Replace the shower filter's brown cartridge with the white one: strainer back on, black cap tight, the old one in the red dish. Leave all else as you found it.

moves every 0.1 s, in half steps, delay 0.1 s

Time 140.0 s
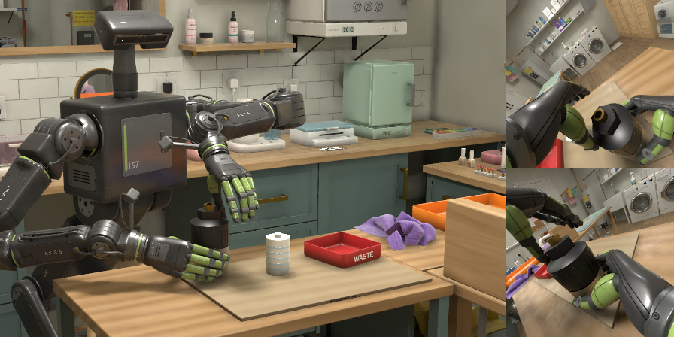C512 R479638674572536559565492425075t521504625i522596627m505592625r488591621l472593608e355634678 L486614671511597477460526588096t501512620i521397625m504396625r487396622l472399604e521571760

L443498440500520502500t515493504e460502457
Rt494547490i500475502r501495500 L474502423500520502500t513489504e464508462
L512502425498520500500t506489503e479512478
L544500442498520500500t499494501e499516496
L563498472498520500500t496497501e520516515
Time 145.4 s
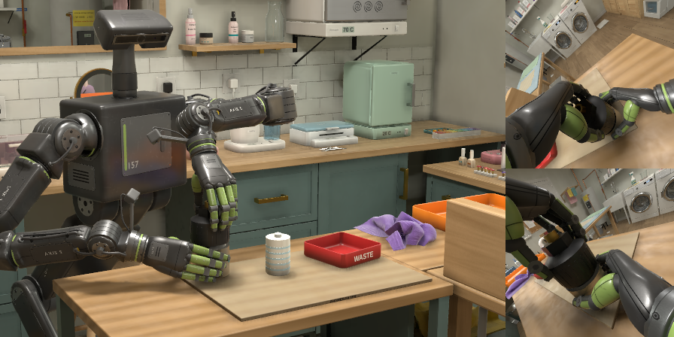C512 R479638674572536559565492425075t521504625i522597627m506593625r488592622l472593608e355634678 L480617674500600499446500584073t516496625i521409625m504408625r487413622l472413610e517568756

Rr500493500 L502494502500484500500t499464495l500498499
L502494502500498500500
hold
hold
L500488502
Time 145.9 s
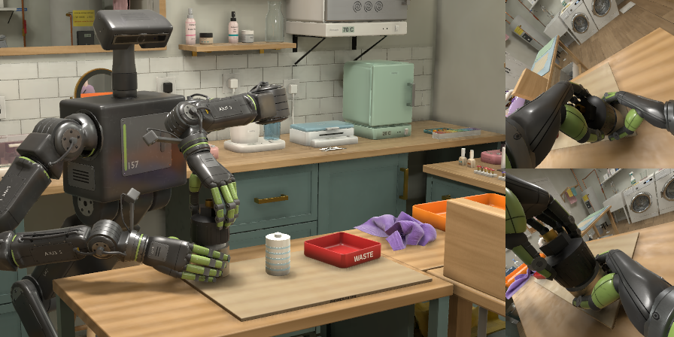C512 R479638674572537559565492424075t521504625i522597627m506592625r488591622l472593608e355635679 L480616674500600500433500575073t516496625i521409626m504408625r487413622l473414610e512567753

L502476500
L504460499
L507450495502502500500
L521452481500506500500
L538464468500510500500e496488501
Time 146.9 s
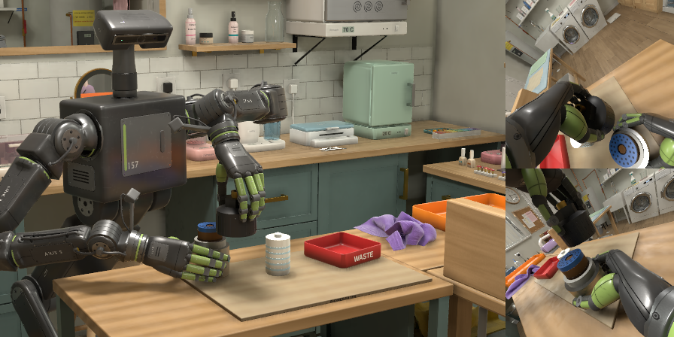C512 R479638674572536559565492424075t521504625i522597627m506592625r488591622l472593608e355635678 L497611658500600501448499586073t516497625i521409625m504408625r487413622l473414610e511569751

L540578464498518500500t498464495m501513499
L533580471498518500500
L521576481498516500500
L511562492498512500500e500532498
L504546499498510500500
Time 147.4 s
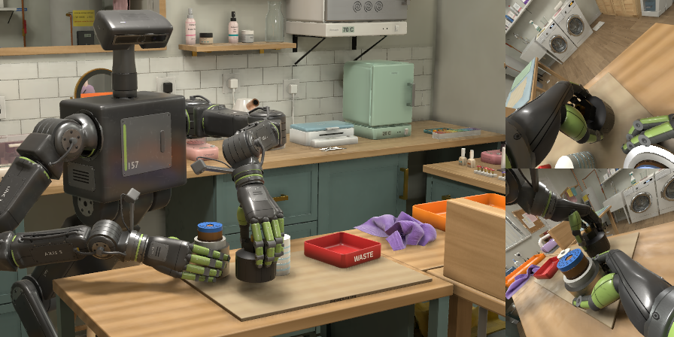C512 R479638674572536559565492425075t521504625i522597627m506592625r488591622l472593608e355635679 L504632651500600500462500593073t514497625i521410625m504408625r487412622l473414610e511582749

L502526500
L500512502500502500500t501464495
L500502502
hold
hold
Lt501481500i499509501m500506500r500503500l500499500
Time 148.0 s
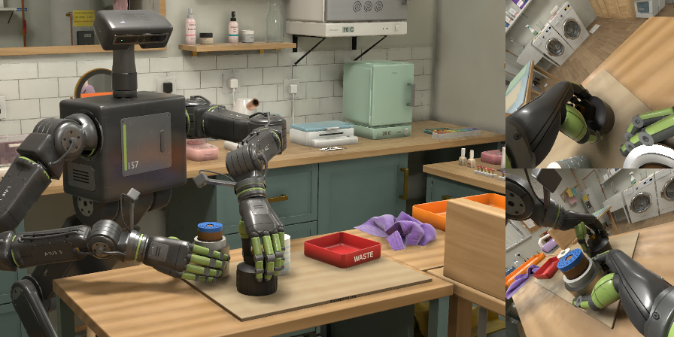C512 R479638674572536559565492424075t521504625i522597627m506592625r488591622l472593608e355635678 L504636651500600500465500594073t514497624i521410625m504408625r487413622l473414610e512584749

L500498502t500500501i500500501m500501500r500501500l500500501
Lt500502500i500498500m500498500r500498500l500498499
L502496500t499503500i500496500m500496500r500495500l500496499
L502484500t500509499i500490499m500489500r500487500l499488496
L502468502500496500500t501510499m500492500r500488500l499489496
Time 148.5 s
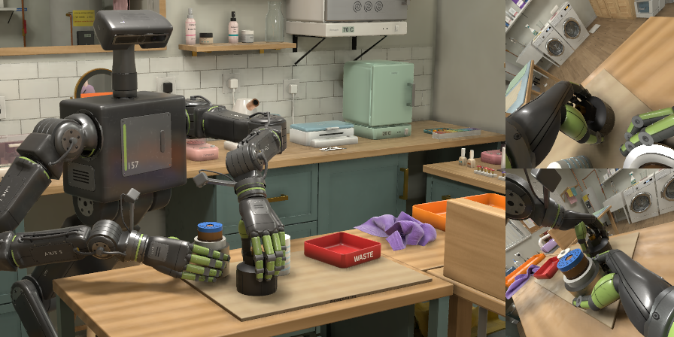C512 R479638674572536559565492425075t521504625i522597627m506592625r488591622l472593608e355635678 L505634651500600500465500594085t514503624i521404626m504403625r487406622l472408608e512584749

L499446506500492500500t501506500m500496500l500492496
L494428509500490500500t501500500l500496498
L481424519500490500500
L468432533500488500500l499497498e508450513
L454444547500488500500
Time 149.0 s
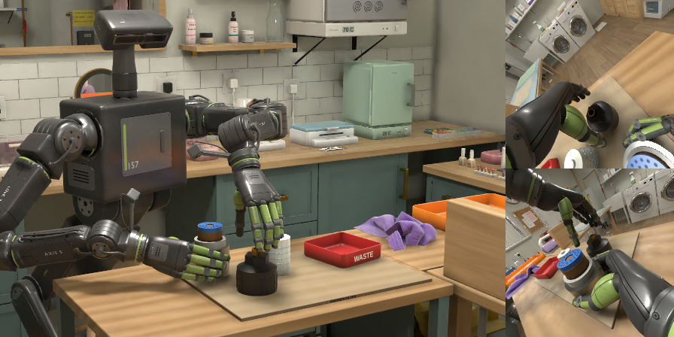C512 R479638674572536559565492425075t521504625i522597627m506592625r488591622l472593608e355635678 L501617655500600500456501590094t515508624i521399625m504398625r487399622l472401605e513573751

L442458555502488500500
L437474561502488500500
L435488560502488500500
L445506554502490502500e503486507
L454522543502490502500
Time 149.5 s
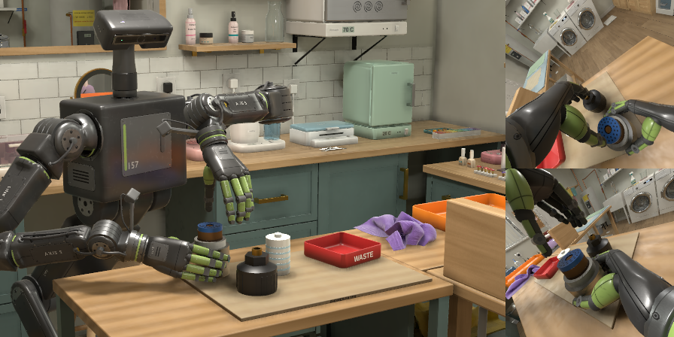C512 R479638674572536559565492425075t521504625i522597627m506592625r488591622l472593608e355635678 L484611671500600500447500584094t515508624i521399625m504398625r487399622l472403606e515566755

L471538528502490500500
L486546514502492500500
L497540506
L502526502500498500500
L502512502
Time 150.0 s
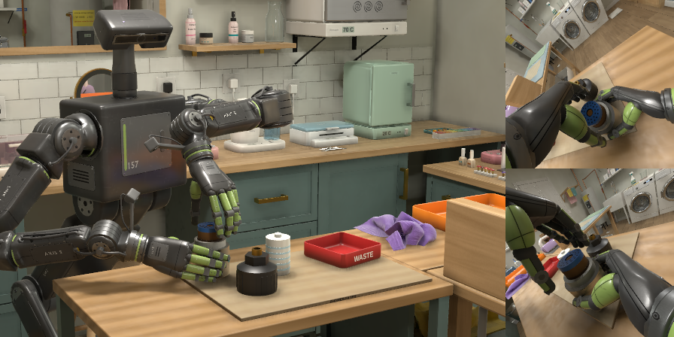C512 R479638674572536559565492424075t521504625i522597627m506592625r488591622l472593608e355635678 L480621674500600500441500581094t515508624i521399625m504398625r487399622l472403606e515570754

hold
hold
hold
L500502498t500486500i500513500m500512500r500511500l500512503
L501504496l500512503
L500504498t500488500i500512500m500512500r500510499l500513502
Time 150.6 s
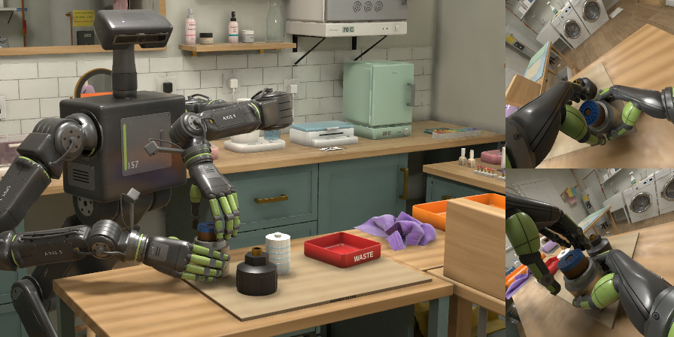C512 R479638674572536559565492424075t521504625i522597627m506592625r488591622l472593608e355635678 L480622674500600500441500581073t515497624i521409625m504408625r487407622l473414610e515571753

Lt500488500i500512500m500512500r500511499l499507499
Lt500487500i500513500m500512500r500511500
L502498500t500488500i500512500m500512500r500512500l500508499
Rt493548489r501494500 Lt500490500i500512500m500512500r500512500l500511500
Lt500501500i500501500m500500499r500507500l500503500
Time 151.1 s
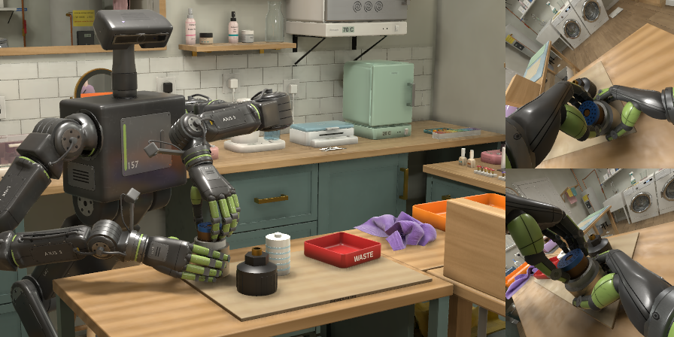C512 R479638674572536559565492424075t521504625i522597627m506592625r488591622l472593608e355635678 L480623674500600500441500581047t515485625i521424626m504423626r487424622l472427609e515571753

Lt501482497i499508498m500503498
Lt503464490i499516496m500507497
R500518502 Lt505453482i499524493m500512497
R500520502 Lm501513497
L502494500t505454482i499528492m501516496r500504500l500503500
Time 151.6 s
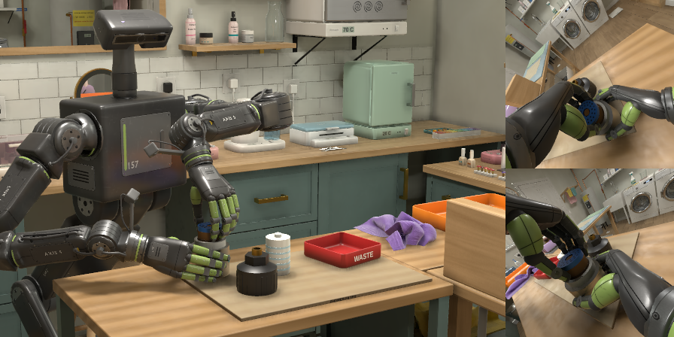C512 R479638674573536559565492424075t521504625i522597627m506593625r489591621l472593608e355635679 L480623674500600500441500581044t515482624i521424625m503422625r487427622l472426609e515571753

L504488501m501517496
Rt498548489m499484498r499494500 L504474499i499529492
L502458498
Rr499496500 L500438500498500502500r501507498e495464505
L502418502
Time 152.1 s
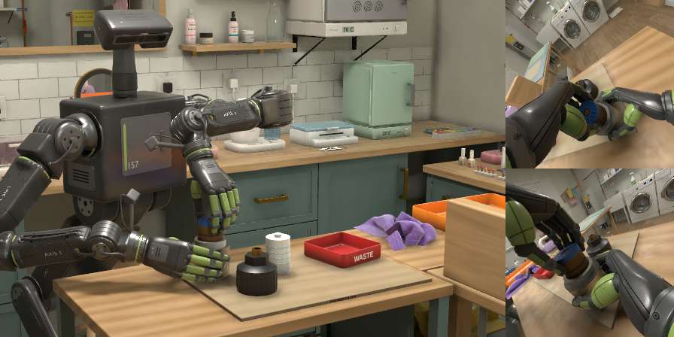C512 R479638674573536558565491425075t523504625i522597627m506592625r488591621l472593608e355635679 L480616674500600501441499581044t515482624i522424626m504422626r487431622l472429609e514567754

L502410502
L504416503t504454481r500503499
R499516504 L516432511500498500500
R499514504 L535458524502496500500
R500512502 L557480536500496500500
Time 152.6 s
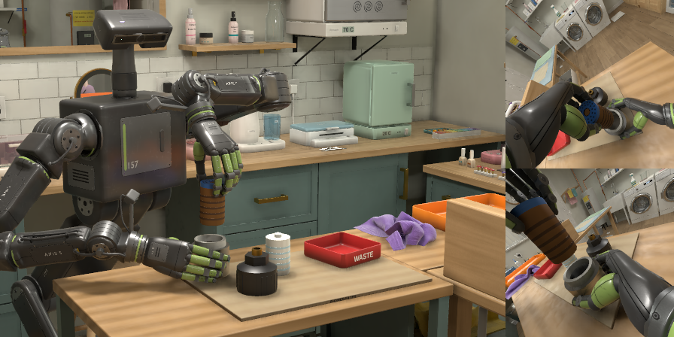C512 R479638674573536558565491424075t523505625i522597627m506592625r488591621l472593608e355635679 L483598675500600500440500580044t516482624i522424626m504422626r487432621l472429609e514559756

L573494547500494500500e548500555
L583502550500494500500e549504559
L585502549500494500500e547510560
L588504543502494500500e543514560
L591506539502494500500e537514559
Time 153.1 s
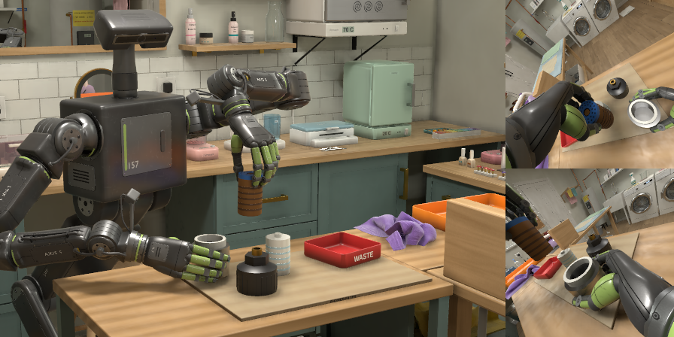C512 R479638674572537558565492425075t522505625i522597627m506592625r487591621l472593608e355634678 L506597688499600500436500577044t516482624i522424626m504422626r487432621l472429609e528561774

L591510537500492500500e533516556
L589516535500492500500e530520554
L590522531500494498500e526522551
L590530529500494498500e523526546
L587534528500492500500e519526544
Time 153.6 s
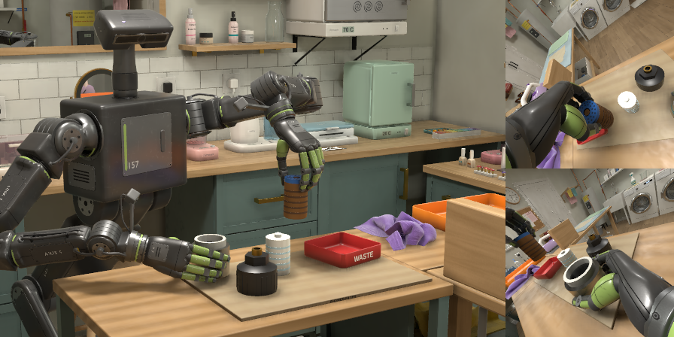C512 R479638674572537558565492424075t522505625i522597627m506592625r487591621l472593608e355634678 L531603697500600500431500572044t516482624i522424626m504422626r487432621l472429609e536567788

Rt496548489r501496500 L587534528500492500500e516526539
L583534526500494500500e513526533
L577530523500494500500e510520528
L558524518e507516521
L537514512500498498500e504510513
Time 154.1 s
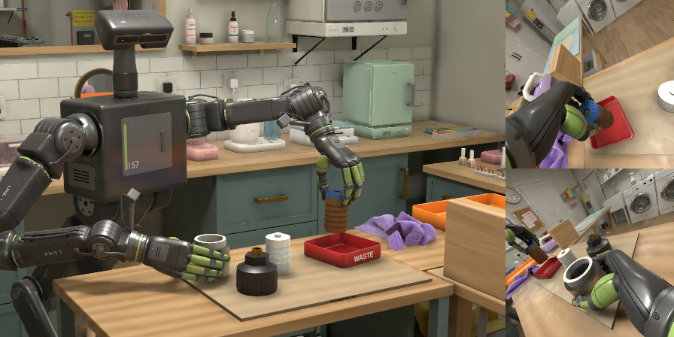C512 R479638674572537558565492424075t522505625i522597627m506592625r488591621l472593608e355634678 L552612704499600500427499568044t516482624i522424626m504422626r487432621l472429609e539573796

L517504505500498498500e501504504
L504498501t502454481r501502500e500502500
Le500500502
hold
L500498500
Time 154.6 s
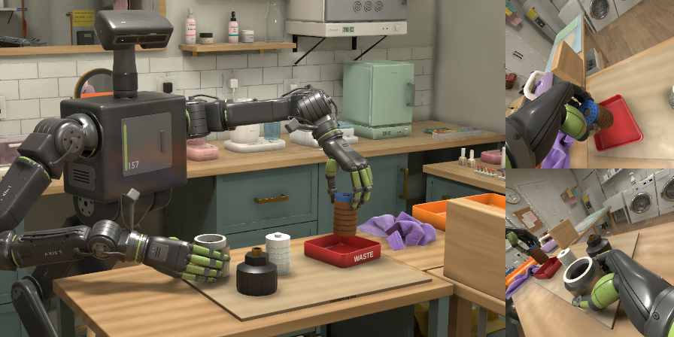C512 R479638674572537558565492424075t522505625i522597627m506592625r488591621l472593608e355635678 L554613704500600500427500568044t514482624i522424626m504422626r487431622l472429609e539573797

L500510500
L498522502
L498538502
L500548502
L500544500
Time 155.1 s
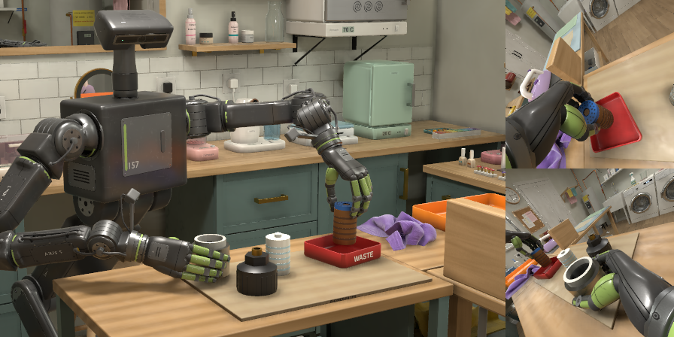C512 R479638674572537558565492424075t522505625i522597627m506592625r488591621l472593608e355635678 L554622704500600500426500568044t514482624i522424626m504422626r487431622l472429609e540578797

Rt495548489 L500532500t505454481m501518494e501514504
L498518502e501508504
L498508502e500502500
L500502500
hold
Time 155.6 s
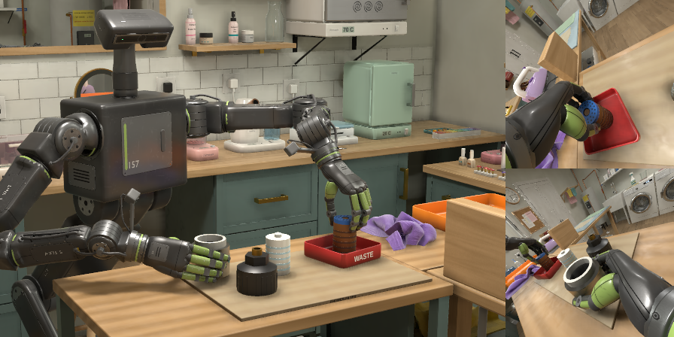C512 R479638674573536558565492424075t522505625i522597627m506592625r488591621l472593608e355634679 L554627704500600500427500568044t514482624i522424626m504422626r488431622l472429609e540579798

R500514502
hold
L500508502t504464489i498522495m500513497r500502500
Lt501487498i499508499m500505499r500501500
L500506502t500501500i500499500m500499500r500499500l500499500
Lt500503500i500497500m500497500r500497500l500496500
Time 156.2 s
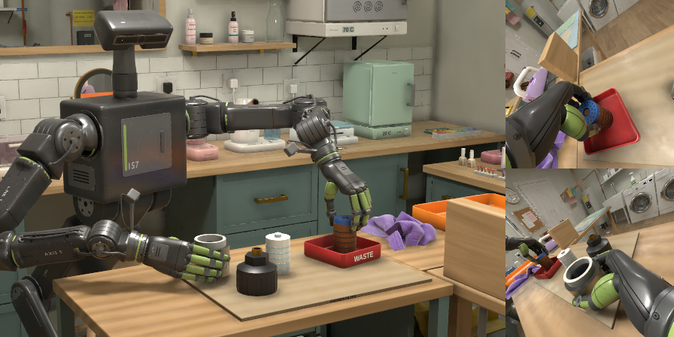C512 R479638674573536558565492424075t522505625i522597627m506593625r488591621l472593608e355635678 L554627704500600500427500568046t515483624i522423626m504421626r487431622l472429609e540580797

Lt500504500i500495500m500495500r500494500l500494500
L500502502t500513499i500488499m500488499r501484500l501487500
L502496500t500510500i499490500m500491500r500486500
L502482500t500505500i499497500m500498500
L500470500t500499500m500504500l500497500
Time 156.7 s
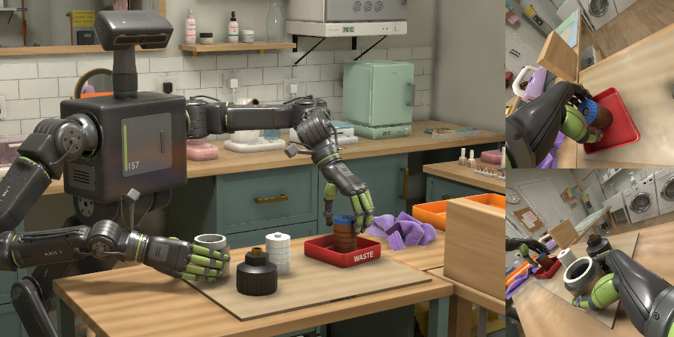C512 R479638674572536558565492424075t522505625i522597627m506592625r488591621l472593608e355635678 L555626704500600500426500568069t514495624i522411626m504411625r487415622l473415609e540579797

L500474500i499503500l499497500
L500486500t501498500
L500494500i500501500l500499500
L500496500
hold
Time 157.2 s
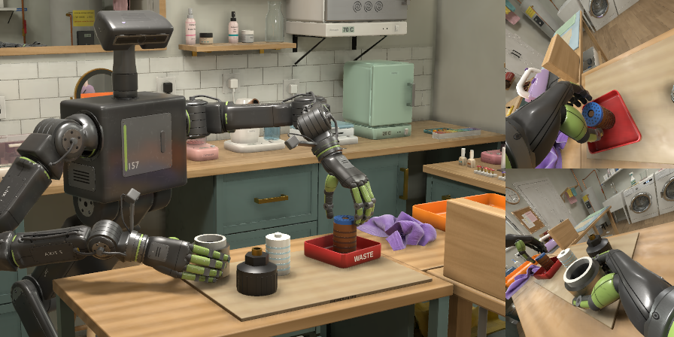C512 R479638674572536558565492424075t522505625i522597627m506593625r488591621l472593608e355635678 L554623704500600500426500568063t515492624i521414626m504414625r487414622l472412609e540578797

hold
L498498500t500494500i500505500m500506500r500506500l500505500
L496498499t500488500i500511500m500512500r500512500l500511500
Lt500488500i500511500m500512500r500512500l500511500
Lt500489500i500512500m500512500r500512500l500510500
L500500500t500502500i500509500m500501500l500507500
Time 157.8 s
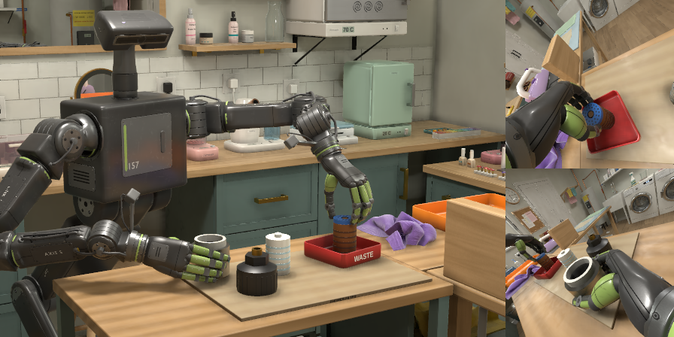C512 R479638674572536558565492424075t522505625i522597627m506593625r488591621l472593608e355635678 L554623704500600500426500568044t515483624i521424626m504424626r487425622l472422610e540578797

Lt500497499i500501499m500501499r500502500l500503500
L500494500t500490499i499501499
L498486500t501486498i499501499m500502499
L494470497498498500500t501488498i500504499
L485458491498496500500t501488498i500508499m500506499r500502500l500502500e496474489
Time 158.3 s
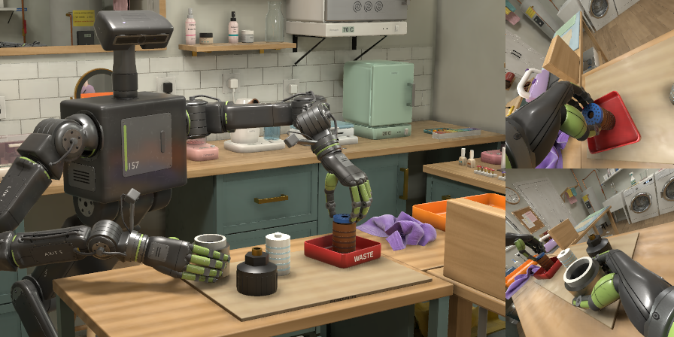C512 R479638674572536558565492424075t522505625i522597627m506593625r488591621l472593608e355635678 L554621704500600500426500568042t515482624i521425626m504424625r487430622l472428610e540577797

L465460478500490500500t500490499m501507499e490470472
L447470463500486500500e484474449
L431484450500482500500t500489498
L422490445500478500500t500489498i500505499m500505499
L418496442502476500500t500491498i500504499m500504499
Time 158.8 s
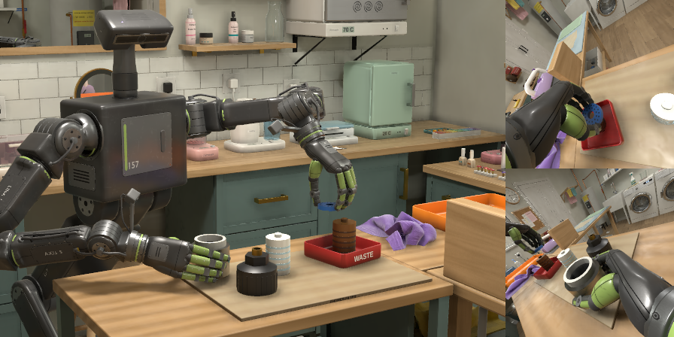C512 R479638674572536558565492424075t522505625i522597627m506593625r488591621l472593608e355634678 L541613694500600499418500558042t515483624i521427626m504425626r487432622l472430610e534571782

L416498442500476500500t500490499
L420500444500478500500t501489499i499505500m500505499e449488419
L429502452500480500500t501487498i499506499e447490426
L447502465500486500500e457494444
L465502478500490500500t500490499i500506499
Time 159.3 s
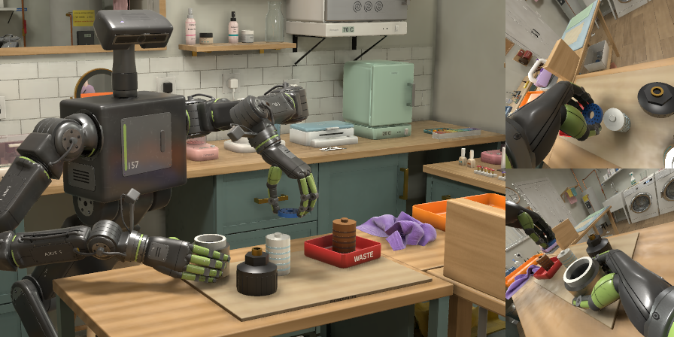C512 R479638674572536559565492424075t522505625i522597627m506593625r488591621l472593608e355635678 L519613679500600500408500540042t515482624i521426626m504425626r487432622l472430610e521568761

L485500491t500491499i500505499
L496498499t500492499
Lm501504499
hold
L502500500
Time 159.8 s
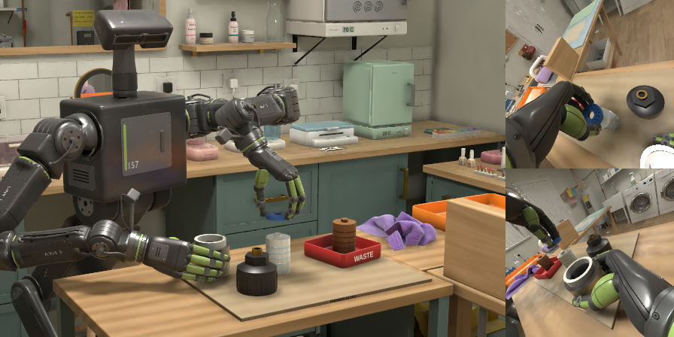C512 R479638674572536558565492424075t522505625i522597627m506593625r488591621l472593608e355635678 L516613677500600500407500537042t515483624i521426625m504425626r487432622l472430610e519568759

L502506500
L502514500
L502522500
L502528500
L500526500
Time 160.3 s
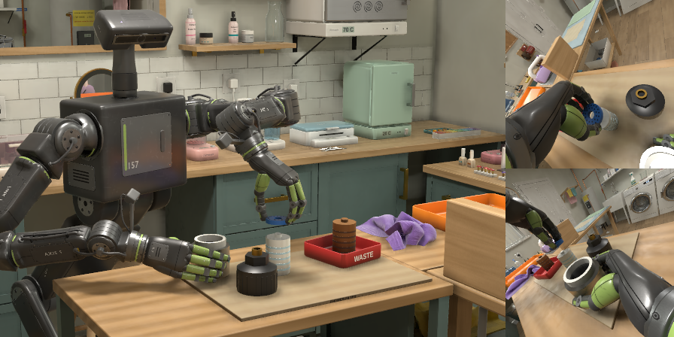C512 R479638674572536558565492424075t522505625i522597627m506593625r488591621l472593608e355635678 L516617677500600500407500537042t515483624i521426625m504425626r487432622l472430610e520571758

L500522502
L500520502
L502516502
L502512502
L502508502
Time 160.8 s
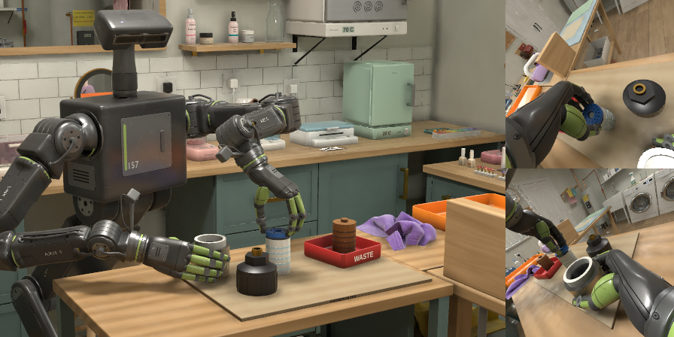C512 R479638674572536558565492424075t522505625i522597627m506593625r488591621l472593608e355635678 L516623677500600500407500537042t515483624i521426625m504425626r487432622l472430610e520574758

hold
L500502502t501490499m500505499
Lt501488498
Lt501487498i499506499
Lt501490499i500504500m500504499
L502500500t500497500i500502500m500501500
Lt500502500i500499500m500499500r500499500l500499500
L500498502t500503500i500497500m500497500r500496500l500496500
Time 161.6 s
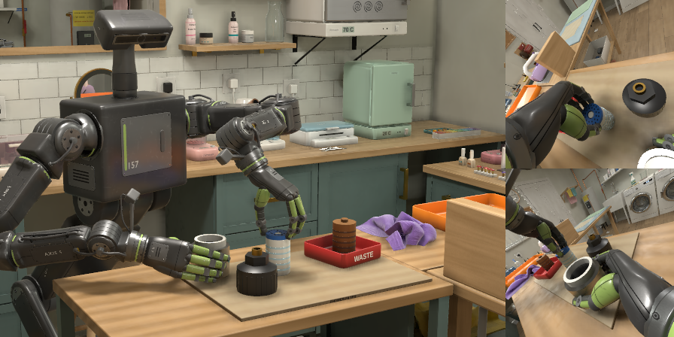C512 R479638674572536558565492424075t522505625i522597627m506593625r488591621l472593608e355635678 L517624677500600500407500537044t515484625i521426626m504424626r487432622l472430610e520574758

L500500502t500505500i500495500m500495500r500494500l500494500
L500508502t500509500i500490500m500490500r500486500l501486500
L500514502t500507500m500493500r500486500
L499512504t500504500
L500506502l500496499
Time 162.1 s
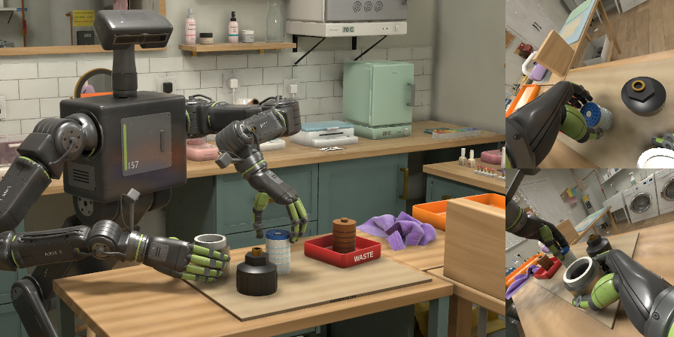C512 R479638674572536558565492424075t522505625i522597627m506593625r488591621l472593608e355635678 L516626677500600500407500537062t515492625i521415626m504415626r487415622l473415610e520576758

Lt500499500
Lt500499500
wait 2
L499502504t500488500i500511500m500512500r500512500l500513500
L499504504
Lt500489500i500512500m500513500r500512499l500511500
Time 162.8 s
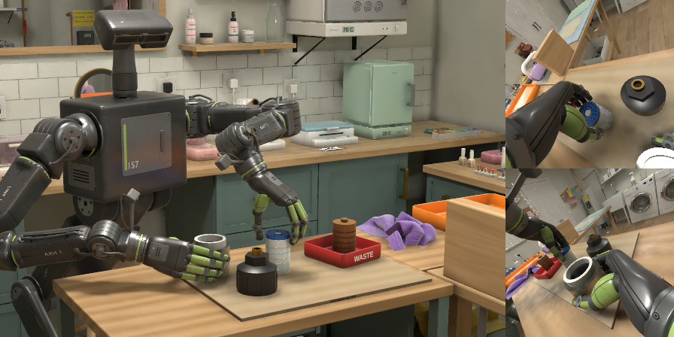C512 R479638674572536558565492424075t522505625i522597627m506593625r488591621l472593608e355635678 L516627677500600500407500537057t515489625i521417626m504417626r487417622l473415609e520576758

Lt500501500i500503500m500502499
Lt501482497i499508498m500505498
Lt503463490i499516496m501509497
Lt505452481i499523493m501513496
Lt504455482i499525493m501515495
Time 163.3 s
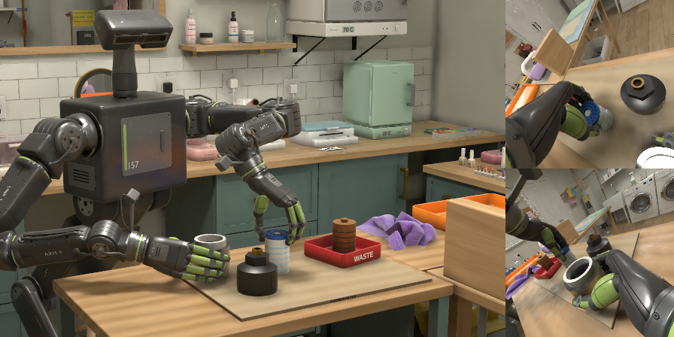C512 R479638674572536558565492424075t522505625i522597627m506593625r488591621l472593608e355635678 L516627677500600500407500537044t516483624i521424625m504422626r487429621l473426609e520576758

L502490502t504454482i499528492m501519495r500503500l500503500
L502478502t504456482i499530492
L500462500
L498448502i498529492r501505499e495466503
L488436500500506502500
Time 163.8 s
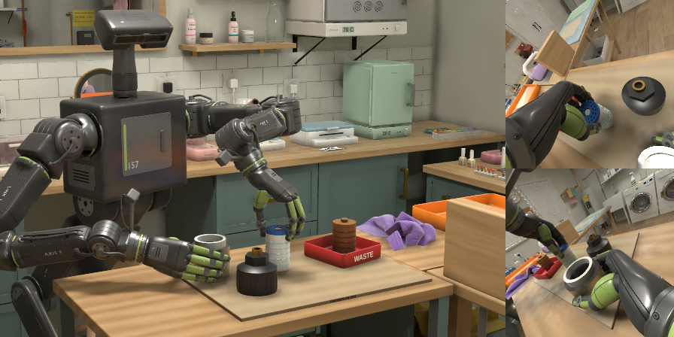C512 R479638674572536559565492424075t522505625i522597627m506592625r488591621l472593608e355635678 L516622677500600500407500537044t516481624i523424626m504422626r487430621l473429609e520572758

L478432500500512502500
L462434498500520500500
L448440497500526500500
L436450495500530500500
L430458496500534500500
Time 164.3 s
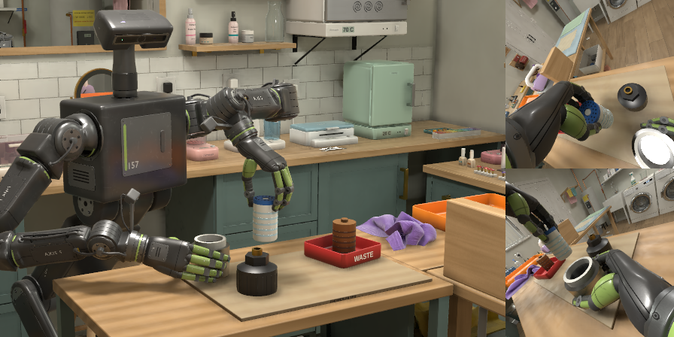C512 R479638674572536559565492424075t522505625i522597627m506593625r488591621l472593608e355635678 L508606676499600500413499550044t516481624i523424626m504422626r488431621l473429609e518565759

L424470495500536500500
L422480495500534500500e484486489
L428490496500530500500e483482491
L438494496498526500500e483474495
L456498497500518502500e487482496
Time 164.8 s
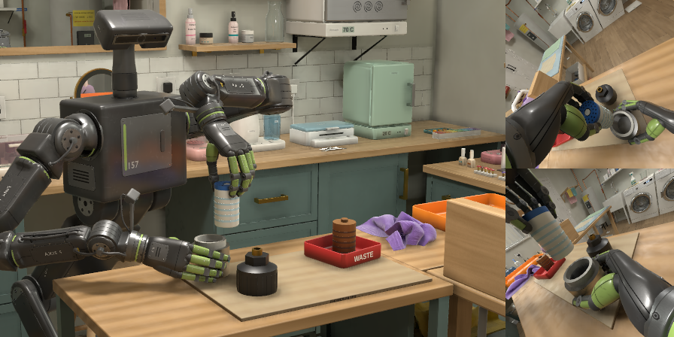C512 R479638674572536559565492424075t522505625i522597627m506593625r488591621l472593608e355635678 L486600674500600500435500576044t516481624i523424626m504422626r488431621l473429609e513559756

L472498499500512502500e492492497
L488498502
hold
hold
hold
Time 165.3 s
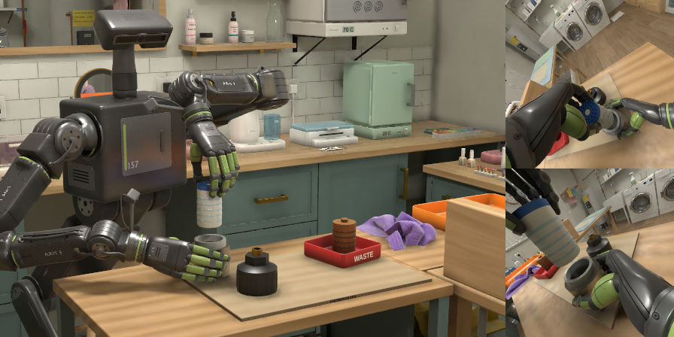C512 R479638674572536558565492424075t522505625i522597627m506593625r488591621l472593608e355635678 L480600674499600500441500581044t516481624i523424626m504422626r488431621l473429609e512558756

L502498500
L502500500
L502504502
L502512502
L502520502
L502526502
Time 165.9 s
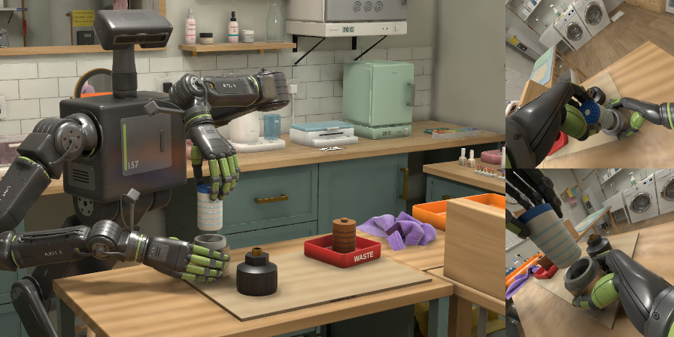C512 R479638674572536558565492424075t522505625i522597627m506593625r488591621l472593608e355635678 L480603674499600500441500581044t516481624i523424626m504422626r488431621l473429609e513560755

L502526502
L502526502t503455481m500519494r501505499
L502532502
L502538502
L500548502
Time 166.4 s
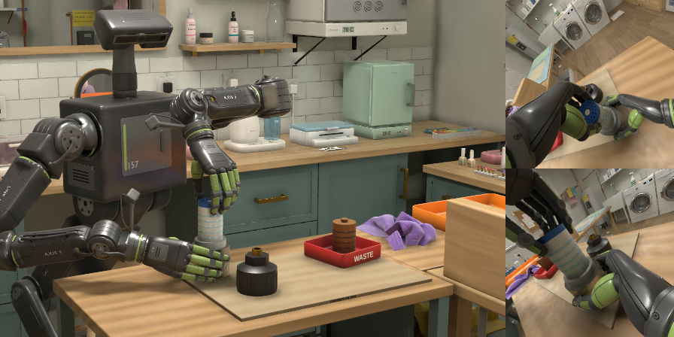C512 R479638674572536558565492424075t522505625i522597627m506593625r488592621l472593608e355635678 L480609674499600499441500580043t516482624i522424626m504422626r488432621l473429609e514563755

Rt495548489i500477502r500495501 L502556502
L502558502
L502554502
Rr500493500 L502546502
L501540504
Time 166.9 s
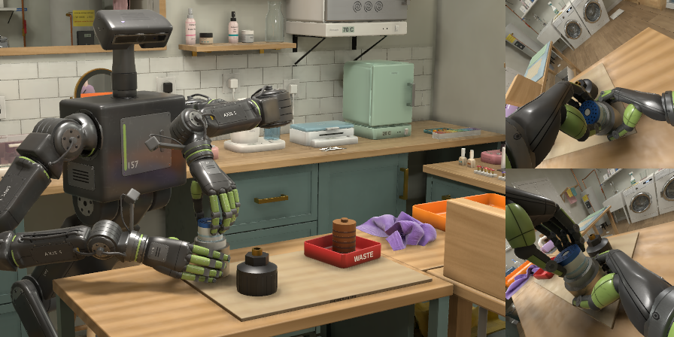C512 R479638674572536558565492424075t522505625i523597627m506593625r488592622l472593608e355635678 L480622674500600499441500580043t516482624i522424626m504422625r488432621l473429609e515570754

L501530504e503528496
L501528504t504454481i498527492m501517495r500505499e503532496
hold
hold
hold
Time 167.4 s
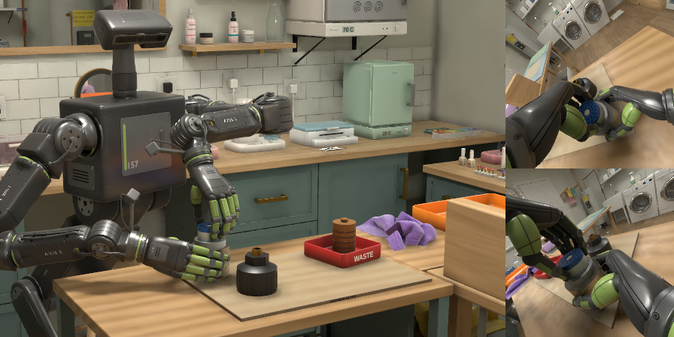C512 R479638674572536558565492424075t522505625i523597627m506593625r488591621l472593608e355635678 L480623674500600498441501580043t516482624i522424625m504423625r487433621l473429609e515573754

L504518503t501475494i499514497m500509498r500502500
L504508503t500499500i500500501m500501500r501500500
L501502504t500502500i500498500m500498500r500498500l500498500
L501496504t500503500i500496500m500496500r500495500l500495500
Lt499511499i500490499m500490500r500488500l500485500
Ri498477502r501495500 L502494502t499523499i499477499m500478499r500478501l500477498
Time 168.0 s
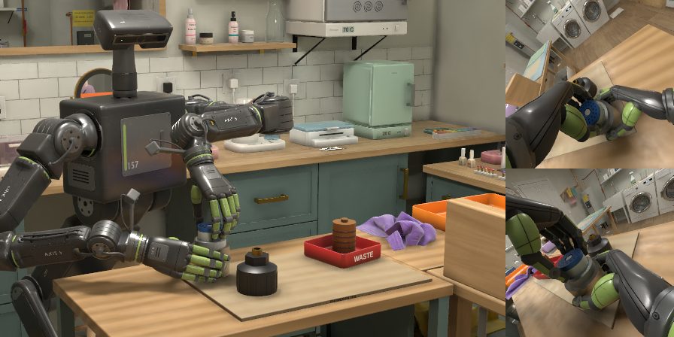C512 R479638674572536559565492424075t522505625i523596627m506593625r488591621l472593608e355635678 L480622674499600500441500580051t516486624i522420626m504419625r487429621l473426609e515573754

L500486500t499527498i499477499m500476500r501472502l499475494
L502474498t500517499i499486499r500476500l500482493
L510462491500504498500t500508499i499494499
L521456481500508498500t500501500r500492499
L536462465500512500500
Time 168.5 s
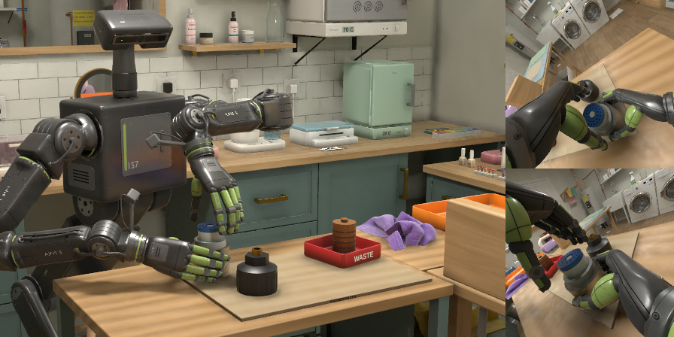C512 R479638674572536559565492424075t522505625i523596627m506593625r488591621l472593608e355635678 L482616673500600500442500582096t515513623i521395624m504394625r487396622l472397603e515570754

L553474452500516500500
L564494444500520500500
L571512441498522500500e494520489
L564524446498520500500e488522484
L554526454498516500500
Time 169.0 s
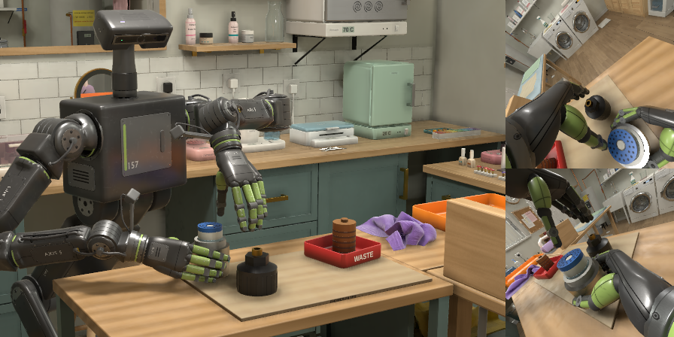C512 R479638674572536559565492424075t522505625i523596627m506593625r488591621l472593608e355635678 L496613660500600501456499590096t515512623i521394624m504394625r488393622l473397603e514572752

L538524468498512500500
L524516480498508500500
L511506492498504500500
hold
L500498502
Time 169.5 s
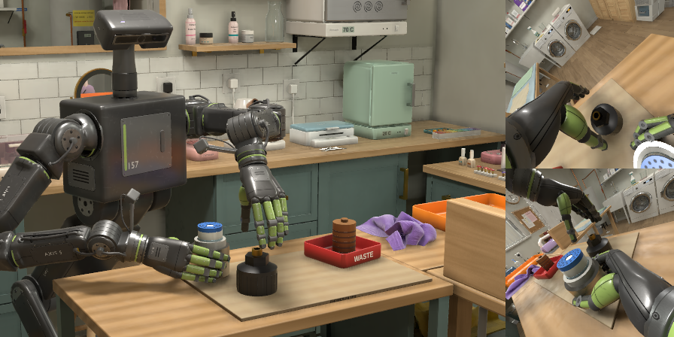C512 R479638674572536559565492424075t522505625i523596627m506593625r488591621l472593608e355635678 L505618651500600500465500594096t515512623i521394624m504394625r488393622l473397603e511577749

hold
L500502502t500496501r500504500l499501500
L500514502t500497501i500503501m500504500
L500532502
L500554502
